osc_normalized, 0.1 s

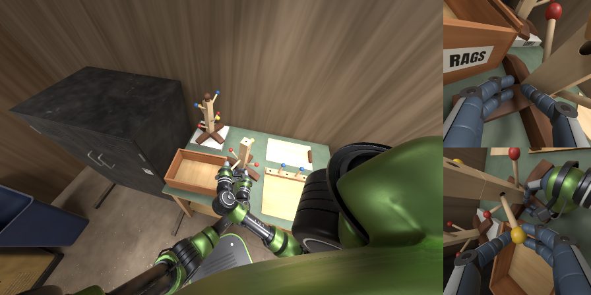R 418 -194 207, 52 -41 -75, -78 13 -61, 13, tips 0 -15 144, 12 15 147, -12 15 146. L 467 -272 62, 91 -10 -40, 10 -89 45, 10, tips 0 14 145, 12 -13 147, -12 -12 147. Camera 98 -26 882, 56 -22 -80, -36 -93 0

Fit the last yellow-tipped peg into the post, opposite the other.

[0.009, -0.011, 0.000, 0.000, 0.000, 0.000, 1.00, 0.000, 0.000, 0.000, 0.000, 0.000, 0.000, 0.000, 0.000, 0.000, 0.000, 0.000, 0.000, 0.000, 0.000, 0.000, 0.73, 0.000, 0.000, 0.000, 0.000, 0.000, 0.000, 0.000, 0.000, 0.000]
